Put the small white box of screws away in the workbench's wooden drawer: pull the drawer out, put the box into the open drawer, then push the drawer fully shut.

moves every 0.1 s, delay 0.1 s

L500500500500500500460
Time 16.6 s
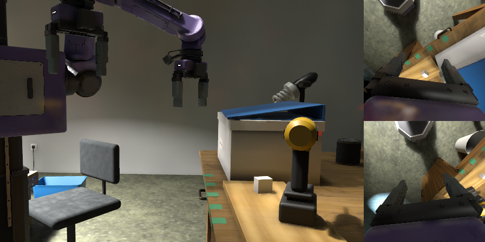C506 R448494417500600500572500569094e367437394 L509513485500600500572500569094e431427480

L503506502501501499460
L507516505502502499460
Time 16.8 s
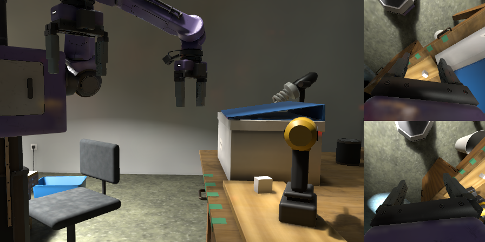C506 R448494417500600500572500569094e367437394 L509513485500600500572500569054e431427479

L512533510503503497477
L517549514504505494500
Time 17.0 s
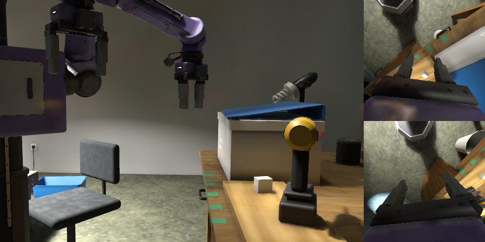C506 R448494417500600500572500569094e367437394 L511517486501600502573498568031e433428479

L519561518506507488500e525514486
L517567521508508483500e521516483
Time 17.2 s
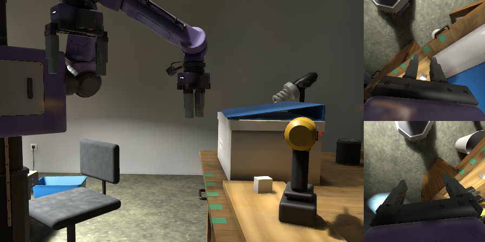C506 R448494417500600500572500569094e367437394 L514526489506600504575493565031e438430477

L512569523511509477500
L507567525514509472500
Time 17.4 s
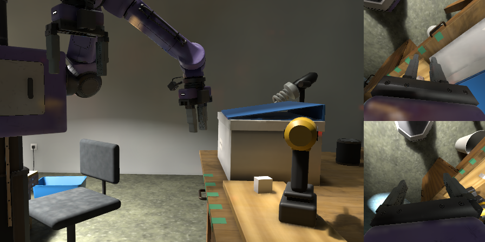C506 R448494417500600500572500569094e367437394 L516537492517598508577482561031e441433475

L503564526516510469500
L499559526518509468500e541512511
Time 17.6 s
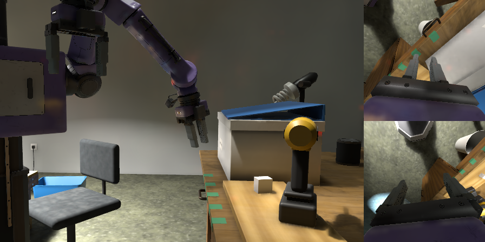C506 R448494417500600500572500569094e367437394 L517548496533593514576465555031e445435474

L496555525519509467500e550526503
L490550523520510466500e549549479
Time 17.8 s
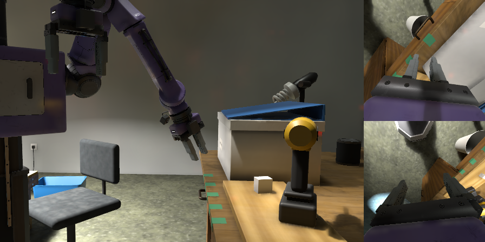C506 R448493417500600500572500569094e367437394 L517558501549584522570447547031e452437476

L485547521519513465500e540579451
L479546523517518466500
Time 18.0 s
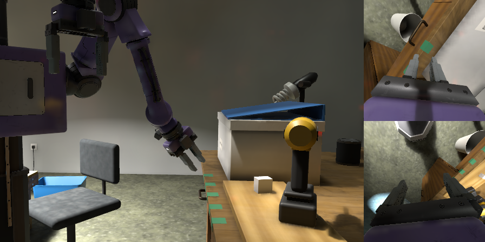C506 R448493417500600500572500569094e367437394 L516565505565571528561430536031e460447470

L476548525514525470500e521632441
L484550527510531477500e515644462
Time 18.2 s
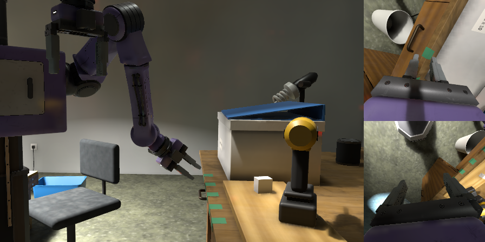C506 R448494417500600500572500569094e367437394 L513573508579555526551417522031e464466459

L497550528507534484500e505642483
L512544523504529490500e501614500
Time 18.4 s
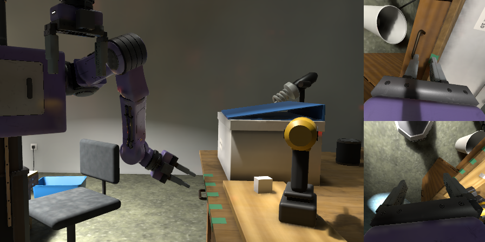C506 R448494417500600500572500569094e367437394 L512580513588545514544411509031e466489455

L522536515502521495500
L527525506
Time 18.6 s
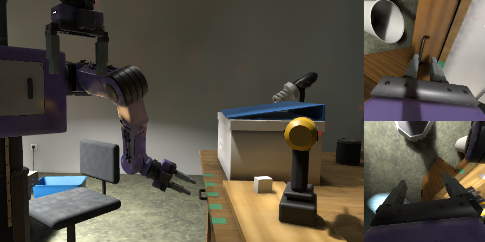C506 R448494417500600500572500569094e367437394 L515587516591541502541409501031e466504456

L526518502
L519510500
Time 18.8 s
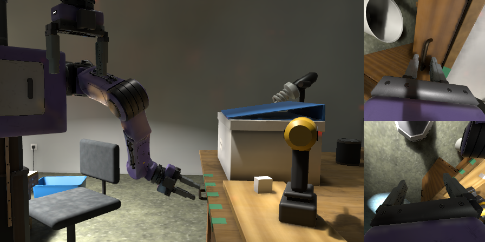C506 R448494417500600500572500569094e367437394 L519590517591541498541409500031e467509458

hold
hold
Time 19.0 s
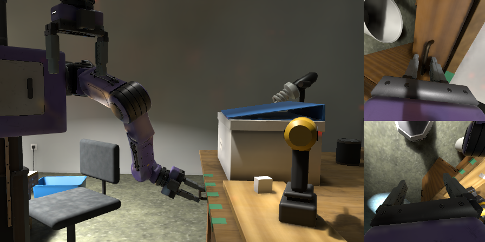C506 R448494417500600500572500569094e367437394 L521592517591541498541409499031e468509459

hold
L500500500
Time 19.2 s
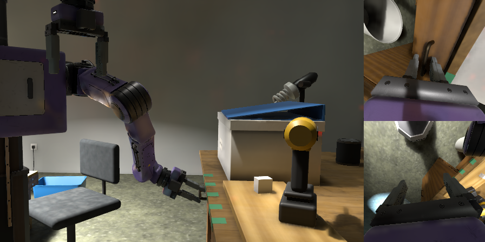C506 R448494417500600500572500569094e367437394 L522592517591541498541409499031e468509459

hold
L500500500500500500469
hold
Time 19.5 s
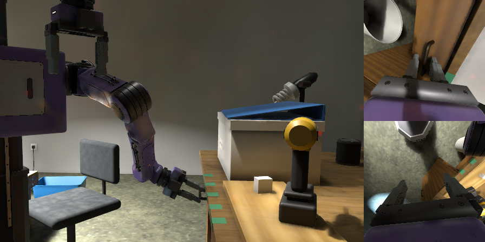C506 R448494417500600500572500569094e367437394 L522592517591541498541409499027e468509459

hold
hold
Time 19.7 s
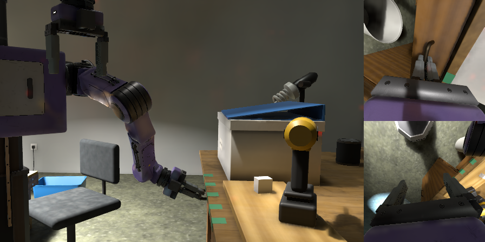C506 R448494417500600500572500569094e367437394 L522592517591541498541409500010e468509459

L495500500
L485500501
L471500501
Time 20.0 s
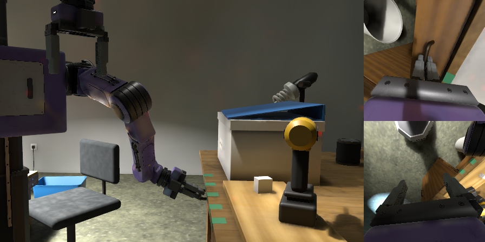C506 R448494417500600500572500569094e367437394 L522592517591541498541409500010e468509459

L453500501
L440500502
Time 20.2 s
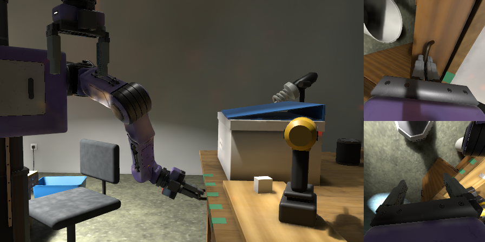C506 R449494417500600500572500569094e367437394 L517592517592540498540408500010e466511458

L434500502e476518489
L433500502e482517494
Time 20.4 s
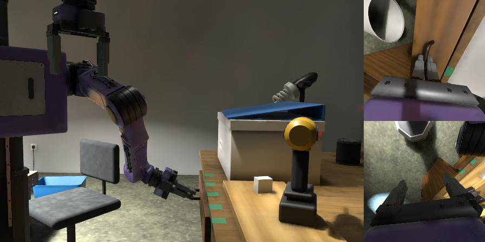C506 R449494417500600500572500569094e367437394 L510592517592540498540408500010e462514456

L433500502e485516496
L433500502e489517500
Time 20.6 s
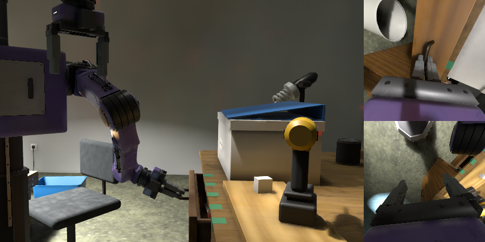C506 R449494417500600500572500569094e367437394 L500592517592540498540408500010e460516455

L433500502e485521501
L438500502e487521503
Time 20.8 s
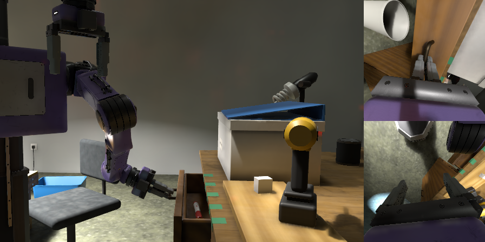C506 R449494417500600500572500569094e367437394 L490592517592540498540408500010e458519455

L446500502e488519502
L460500502501500501500e491514502
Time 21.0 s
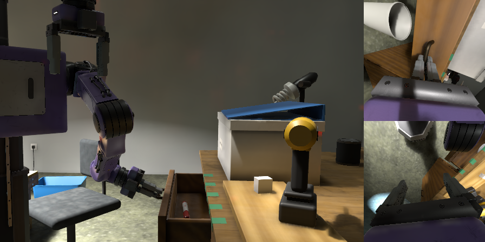C506 R449494417500600500572500569094e367437395 L481591517592540498540408500010e456522455

hold
L486500501
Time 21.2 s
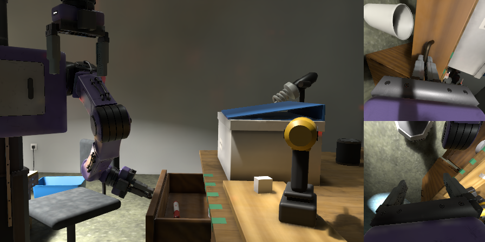C506 R449494417500600500572500569094e367437394 L475591518592540498540408500010e455524455

hold
hold
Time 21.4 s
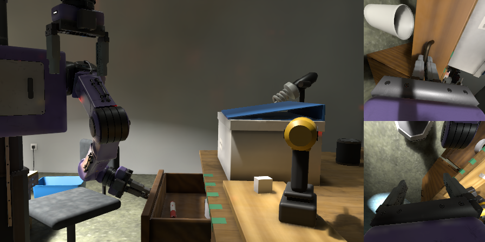C506 R449494417500600500572500569094e367437394 L475591518592540498540408500010e455524456

hold
L493500501501500501530
hold
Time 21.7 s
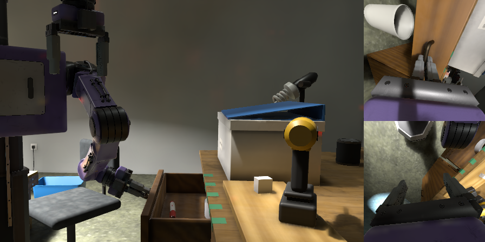C506 R449494417500600500572500569094e367437394 L474591518592540498540408500010e455524456

hold
hold
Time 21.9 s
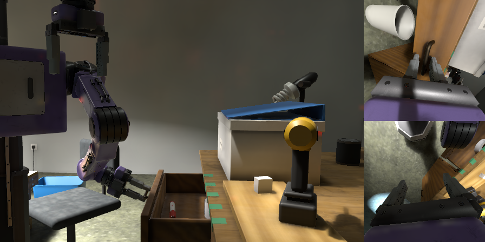C506 R448494417500600500572500569094e367437394 L473592518591540498540408499040e454524456

L497498499500499500500
L489492496499498500500
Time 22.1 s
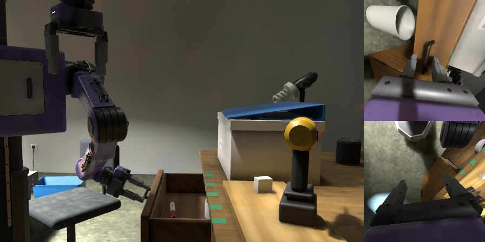C506 R448494417500600500572500569094e367437394 L472591518591540498540409499040e454524456

L482486486496491499500
L481481469492482498500
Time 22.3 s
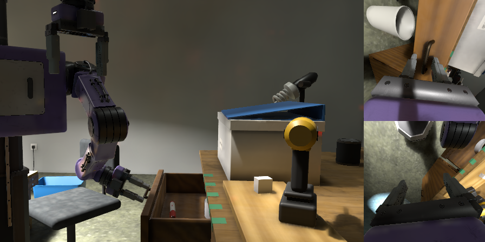C506 R448494417500600500572500569094e367437394 L471590517591541499541409500040e454523454

L488476454488473497500
R500500500 L498472446485469496500
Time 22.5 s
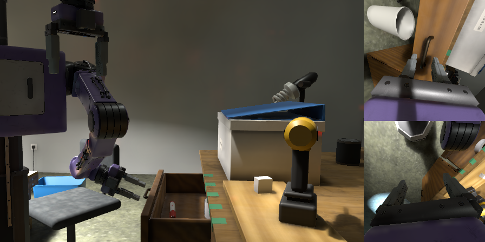C506 R448493417500600500572500569094e367437394 L468587513592539507539408508040e459513453

L508467444483468496500e548417522
L515463445482469495500e544419532
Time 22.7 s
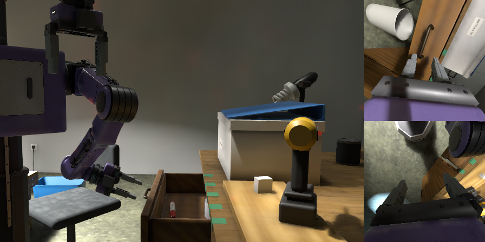C506 R448494417500600500572500569094e367437394 L467583504590538520534409522040e467500456

L521460447480472496500
L528460451477475498500
